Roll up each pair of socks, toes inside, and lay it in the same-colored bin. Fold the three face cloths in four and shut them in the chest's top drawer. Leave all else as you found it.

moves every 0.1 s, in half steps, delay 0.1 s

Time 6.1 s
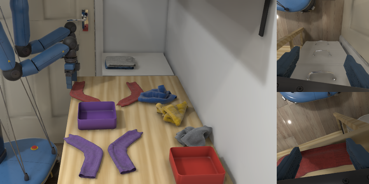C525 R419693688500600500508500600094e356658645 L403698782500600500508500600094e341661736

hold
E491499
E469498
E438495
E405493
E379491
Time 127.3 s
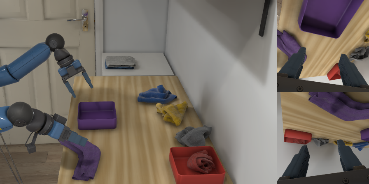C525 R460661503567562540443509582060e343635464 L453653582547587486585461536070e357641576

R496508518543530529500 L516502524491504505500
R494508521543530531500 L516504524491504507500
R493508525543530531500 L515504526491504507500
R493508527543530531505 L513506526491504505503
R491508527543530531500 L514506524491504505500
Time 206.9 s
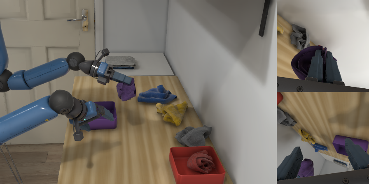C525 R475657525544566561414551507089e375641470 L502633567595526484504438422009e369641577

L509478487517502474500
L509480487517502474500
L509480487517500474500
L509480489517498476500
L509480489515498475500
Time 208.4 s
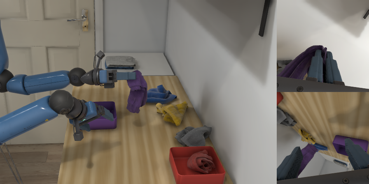C525 R475657525544566561414551507089e375641470 L506624561599489487484465408009e369641577

hold
hold
hold
hold
hold
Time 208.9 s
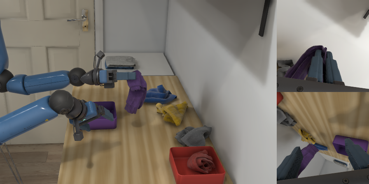C525 R475657525544566561414551507089e375641470 L506624561599489487484465408009e369641577

hold
hold
hold
hold
hold
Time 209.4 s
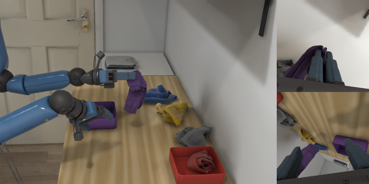C525 R475657525544566561414551507089e375641470 L506624561599489487484465408009e369641577

hold
hold
hold
hold
hold
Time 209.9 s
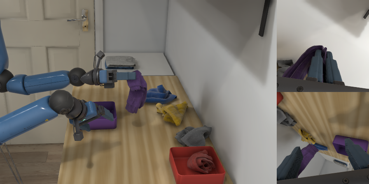C525 R475657525544566561414551507089e375641470 L506624561599489487484465408009e369641577

hold
hold
hold
R499500506504504498500
R500502514507510495500
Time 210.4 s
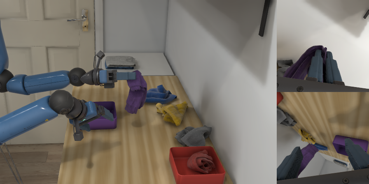C525 R475657525544566561414551508089e375641470 L506624561599489487484465408009e369641577

R501504524511516491500 L498498500
R503504530513520487500
R503504530514522485500
R503504528516524486500
R503504526515524488500
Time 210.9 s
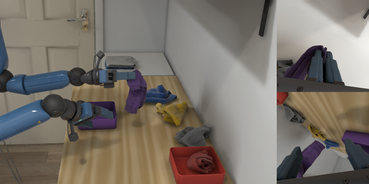C525 R476658533563552558424558531089e367641467 L506624561599489487484465408009e369641577

R503504526513522487500
R505502527514522485500
R505502527516522486503
R503502526519518490500
R501502524523516494500
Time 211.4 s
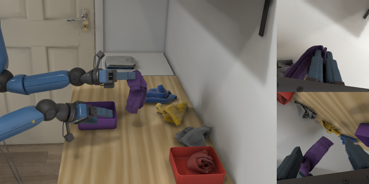C525 R477659541579535550440559554090e366641464 L506624561599489487484465408009e369641577

R503504525526514499500
R505504527528510499500
R507502525528510499500
R507502525528512501500
R507502525528512501500
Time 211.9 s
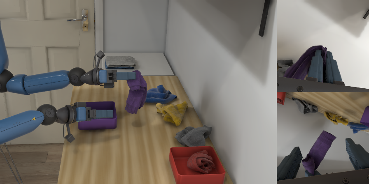C525 R478660547585523548447545572092e369641465 L506624561599489487484465408009e369641577

R507502525528510501500
R510504523528510501500
R512502521528510501500
R512502521528510499500
R512502521528512499500
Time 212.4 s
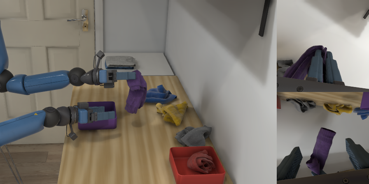C525 R481661554590510543456522587092e375641471 L506624561599489487484465408009e369641577

R512500519528510501500
R514500520528510501500
R510502515524508501500
R507500511516506500500
R504500504508502501500
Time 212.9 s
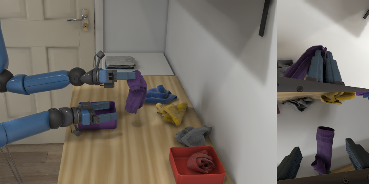C525 R484661559593500536464501593092e381641478 L506624561599489487484465408009e369641577

R500500500502500500500
hold
hold
R509498507500504498500 L502500500500498500500
R519494512502508496500 L502500500500494500500
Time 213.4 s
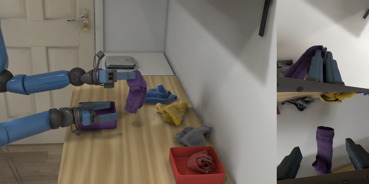C525 R485661560594500535465500594092e382640479 L506624561599489488485465408009e369641577

R526492517502510496500 L502502500500492502500
R532492518500510496500 L502500500500490500500
R536490518501512494500 L504498500502488500500
R538490518503514492500 L504498500500488500500
R542490519503514494500 L504498504500488500500
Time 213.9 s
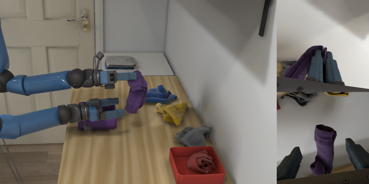C525 R494659565597493525475500597092e391637491 L507624561599490498494465407009e371641576

R544490517500512496500 L502498504500488498500
R545490515500512498500 L502498504500488498500
R545490515500514498500 L502498502500486500500
R539492512500512498500 L502498500500488500500
R529494507500508498500 L502500500502492500500
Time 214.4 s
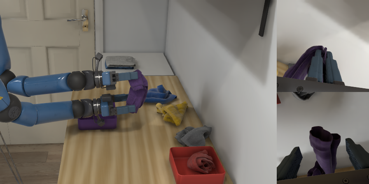C525 R507656569599490513487500599092e402630505 L508624562599489510505464407009e372641575

R516496504 L500500502502496500500
L500498502500498500500
R500500500 L498498500
hold
hold
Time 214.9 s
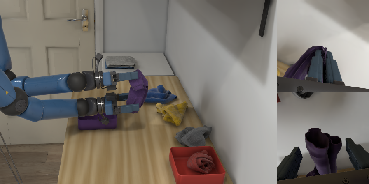C525 R509656569599490511489500599092e405628507 L508624562599489512507465407009e373641575

hold
hold
hold
R498500500500500500478
hold
hold
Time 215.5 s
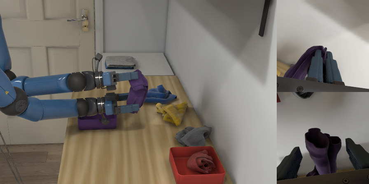C525 R509656569599490511489500599092e405628507 L508624562599489512507465407009e373641575

hold
hold
hold
R500498500500500500480
hold
